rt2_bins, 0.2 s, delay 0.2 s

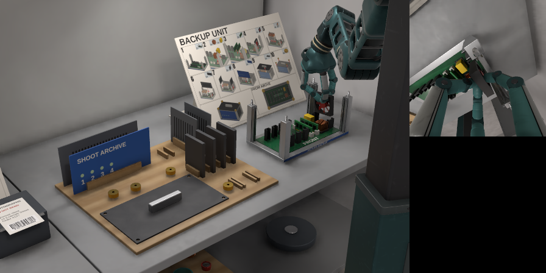R 589 -82 99, -8 -15 -98, -55 -81 17, 8, tips 0 -8 145, 19 11 150, -7 4 147. Base. Camera -926 557 816, 87 -17 -46, -19 -98 -1

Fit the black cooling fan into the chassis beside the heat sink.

0 130 129 126 127 131 127 255 128 128 128 128 128 128 128 128 128 128 128 128
